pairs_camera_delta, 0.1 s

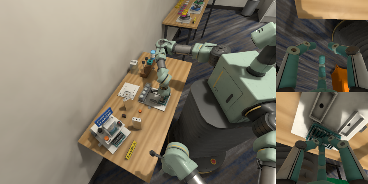R 199 48 997, 15 55 82, 43 -78 45, 1, tips 0 -7 145, 9 4 146, -8 4 146. L 154 371 641, 7 61 79, -9 -79 61, 34, tips 0 25 147, 22 -12 147, -22 -13 147. Base. Camera 884, -7 -61 -79

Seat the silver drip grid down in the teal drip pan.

R: position x=+1 y=+1 z=+2 grip=-1 thumb thumb_x=+0 thumb_y=+9 thumb_z=-5 index index_x=-17 index_y=-6 index_z=-10 middle middle_x=+17 middle_y=-6 middle_z=-10 | L: position x=+0 y=+0 z=+0 rotation rx=-0.1 ry=+0.0 rz=+0.0 grip=+1 index index_x=+0 index_y=+0 index_z=+0 middle middle_x=+0 middle_y=+0 middle_z=+0 | base forward=+0 left=+0 turn_left=+0.0
